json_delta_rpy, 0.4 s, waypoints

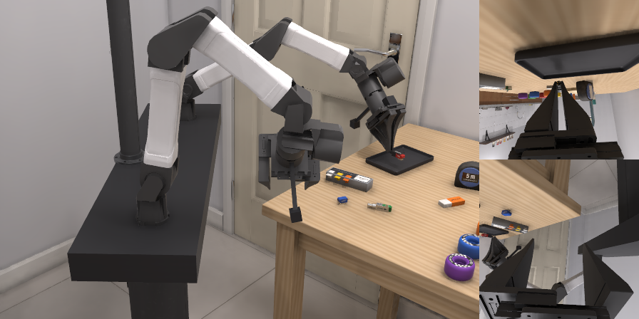R 343 -229 100, 2 76 -65, -100 1 -2, 74. L 642 111 46, 38 -64 -67, 85 53 -2, 6. Camera 261 -1285 649, -2 91 -42, 100 2 0

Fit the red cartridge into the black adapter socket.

{"right": {"position": {"x": 0.9, "y": -0.2, "z": 0.1}, "rotation": {"roll": -0.5, "pitch": 0.6, "yaw": 0.2}}, "left": {"position": {"x": 0.8, "y": -0.3, "z": -5.2}, "grip": 0.00}}
